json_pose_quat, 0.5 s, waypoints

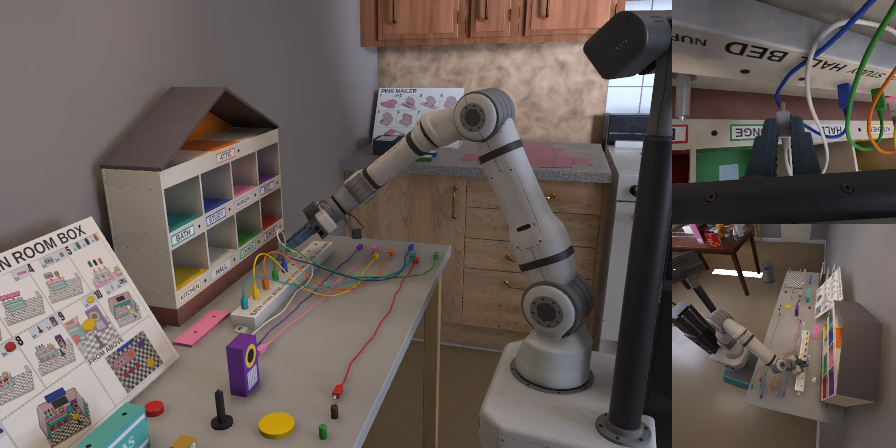R 684 -19 74, 65 48 -59, -59 81 1, 11. Base. Camera -14 1152 562, 42 -86 -31, -90 -43 -3
{"arm": {"position": [0.684, -0.019, 0.074], "rotation": [0.431, -0.272, 0.848, 0.145], "gripper": 0.011}, "base": [0.000, 0.000, 0.000]}

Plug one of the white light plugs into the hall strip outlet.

{"arm": {"position": [0.675, -0.017, 0.060], "rotation": [0.433, -0.272, 0.847, 0.144], "gripper": 0.000}}
